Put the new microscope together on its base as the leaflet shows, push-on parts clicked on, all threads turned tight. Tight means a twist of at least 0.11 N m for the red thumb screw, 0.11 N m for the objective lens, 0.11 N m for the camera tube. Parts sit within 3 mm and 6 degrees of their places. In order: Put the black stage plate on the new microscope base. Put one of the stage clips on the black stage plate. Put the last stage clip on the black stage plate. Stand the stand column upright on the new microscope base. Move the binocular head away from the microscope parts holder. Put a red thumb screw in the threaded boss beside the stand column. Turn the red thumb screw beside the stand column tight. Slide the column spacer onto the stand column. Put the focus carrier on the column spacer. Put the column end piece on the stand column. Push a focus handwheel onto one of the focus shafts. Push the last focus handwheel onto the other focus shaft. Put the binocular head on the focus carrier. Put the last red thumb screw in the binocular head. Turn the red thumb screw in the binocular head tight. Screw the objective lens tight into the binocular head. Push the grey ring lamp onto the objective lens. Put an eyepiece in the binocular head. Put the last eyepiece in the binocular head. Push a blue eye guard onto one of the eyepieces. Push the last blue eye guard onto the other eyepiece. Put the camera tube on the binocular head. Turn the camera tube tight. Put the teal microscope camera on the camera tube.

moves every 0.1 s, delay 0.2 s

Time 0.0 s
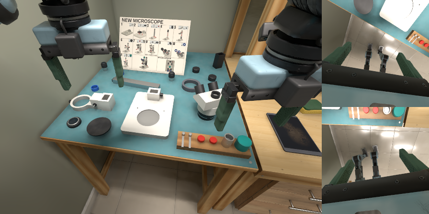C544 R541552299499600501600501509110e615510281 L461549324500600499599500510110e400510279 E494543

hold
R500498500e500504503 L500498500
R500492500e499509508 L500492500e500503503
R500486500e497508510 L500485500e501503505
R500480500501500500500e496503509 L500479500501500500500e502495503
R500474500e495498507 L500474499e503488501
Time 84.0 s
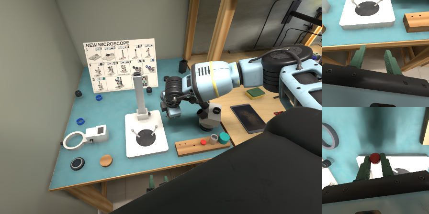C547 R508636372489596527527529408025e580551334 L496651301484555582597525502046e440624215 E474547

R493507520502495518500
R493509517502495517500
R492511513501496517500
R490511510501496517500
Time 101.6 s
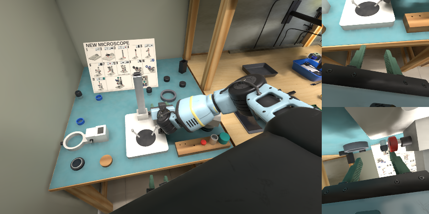C547 R497641391483541590402500482067e565570333 L496651301484555582597525502046e440624215 E474547

R499511508e492503499
R499511518
R499512521
R500512521
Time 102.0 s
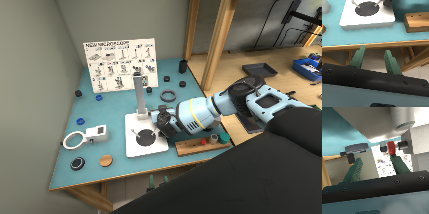C547 R497644394483541590402500482067e563572333 L496651301484555582597525502046e440624215 E474547

R501513522
R501511520
R501503513
R501493503
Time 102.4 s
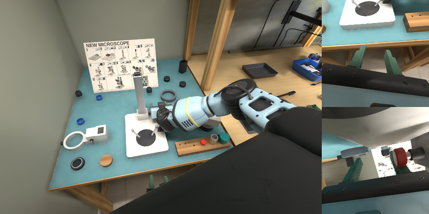C547 R496648404483541590402500482067e558574331 L496651301484555582597525502046e440624215 E474547

R501485488
R501483475
R502486469
R502491471e510493502
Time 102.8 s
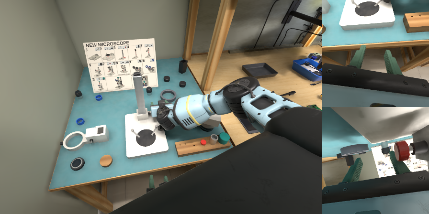C547 R497643398483541590402500482067e562571332 L496651301484555582597525502046e440624215 E474547

R501500481
R501507495
R500510509
R499511518
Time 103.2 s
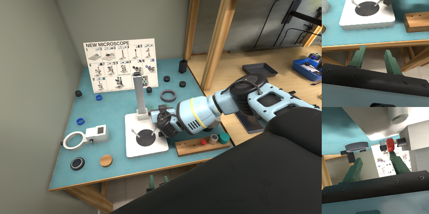C547 R497642390483541590402500482067e565570333 L496651301484555582597525502046e440624215 E474547

R499512521
R499512521
R500513522
R501511519
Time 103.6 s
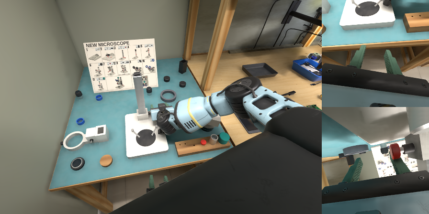C547 R496646400483541590402500482067e561573332 L496651301484555582597525502046e440624215 E474547

R501503513
R501493503
R501485488
R501483475e513487504
